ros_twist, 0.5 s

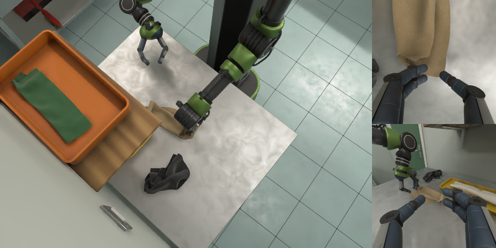R 364 -83 988, 67 69 -26, 72 -69 0, 33, tips 0 -26 145, 12 24 146, -12 24 146. L 419 180 855, 8 0 -100, -99 -15 -8, 23, tips 0 20 144, 12 -21 146, -12 -20 146. Base. Camera 729 413 2141, -21 -19 -96, -66 75 0

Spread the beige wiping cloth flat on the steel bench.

right_twist: {linear: {x: 0.000, y: 0.000, z: 0.000}, angular: {x: 0.00, y: 0.00, z: 0.00}}
right_gripper: {position: 0.032}
right_thumb: {thumb_x: 0.000, thumb_y: 0.000, thumb_z: 0.000}
right_index: {index_x: 0.000, index_y: 0.000, index_z: 0.000}
right_middle: {middle_x: 0.000, middle_y: 0.000, middle_z: 0.000}
left_twist: {linear: {x: 0.000, y: 0.001, z: -0.029}, angular: {x: 0.00, y: 0.06, z: 0.02}}
left_gripper: {position: 0.029}
left_thumb: {thumb_x: 0.000, thumb_y: 0.000, thumb_z: 0.000}
left_index: {index_x: 0.000, index_y: 0.000, index_z: 0.000}
left_middle: {middle_x: 0.000, middle_y: 0.000, middle_z: 0.000}
cmd_vel: {linear: {x: 0.000, y: 0.000}, angular: {z: 0.000}}
